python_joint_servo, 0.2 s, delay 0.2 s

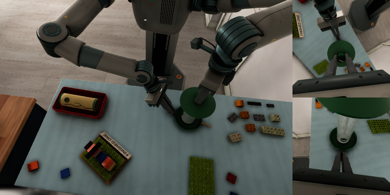R joints 91 13 -102 108 -104 46 19, 526 169 22, 9 55 -83, 99 -16 0, 7. L joints 134 43 -124 110 119 -79 128, 540 253 221, -1 -1 -100, -96 29 0, 31. Torso joints 553. Camera 868 135 725, -47 -12 -87, -26 97 1
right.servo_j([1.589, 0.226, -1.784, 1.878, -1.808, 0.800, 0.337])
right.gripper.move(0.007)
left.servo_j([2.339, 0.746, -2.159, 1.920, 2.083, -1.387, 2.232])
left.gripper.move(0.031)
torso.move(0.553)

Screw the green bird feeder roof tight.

right.servo_j([1.586, 0.227, -1.785, 1.877, -1.811, 0.797, 0.336])
right.gripper.move(0.000)
left.servo_j([2.232, 0.789, -2.004, 1.916, 2.025, -1.483, 1.246])
left.gripper.move(0.000)
